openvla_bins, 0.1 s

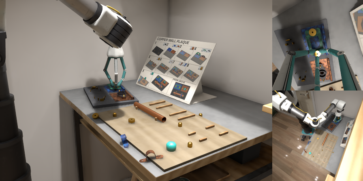R -102 -27 1322, 0 96 29, 92 11 -37, 19, tips 0 -16 198, 13 6 199, -16 8 200. Base. Camera 406, -1 -96 -29

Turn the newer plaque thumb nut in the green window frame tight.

128 125 127 128 128 128 30 128 128 128 129 128 128 128 128 128 128 128 128
